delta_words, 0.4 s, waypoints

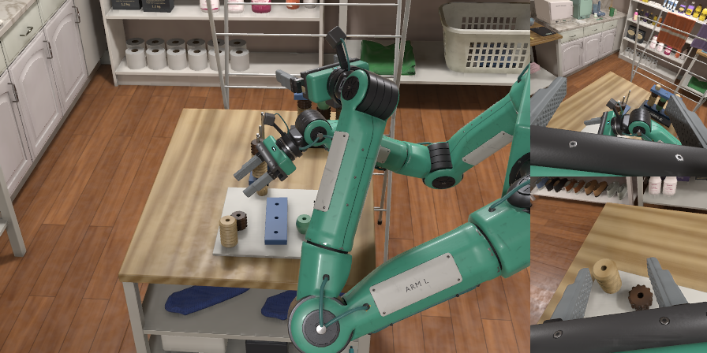R -81 982 1360, -79 54 -29, -34 0 94, 61. L 65 599 1186, -41 20 89, 91 -2 42, 110. Base. Camera 1135, -2 58 82, 100 3 0

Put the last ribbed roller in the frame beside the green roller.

R left 11 down 21 near 36 tipnear 1 ccw 1 tipleft 1 L right 0 B500500500
